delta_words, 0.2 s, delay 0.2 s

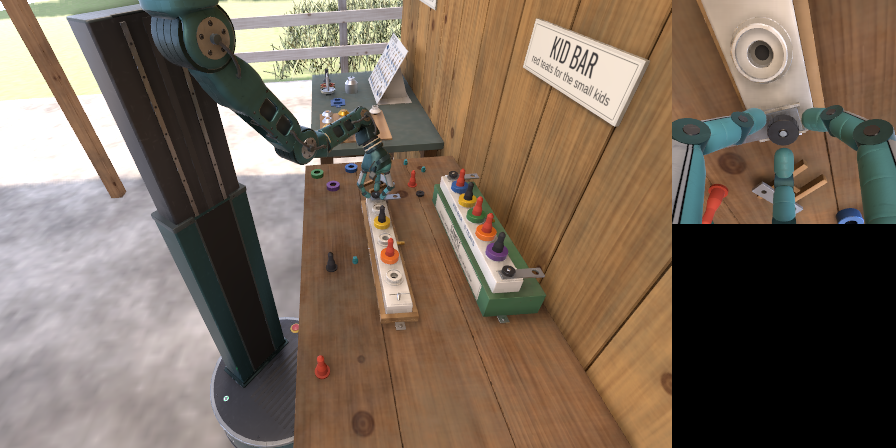R 97 671 965, 0 100 0, -74 0 67, 37, tips 0 -27 152, 23 13 152, -23 13 152. Base. Camera 747, -3 64 77, 100 5 0

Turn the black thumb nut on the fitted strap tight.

R left 1 down 1 near 1 ccw 52 open 1t500501500i500500500m500500500 B500500500
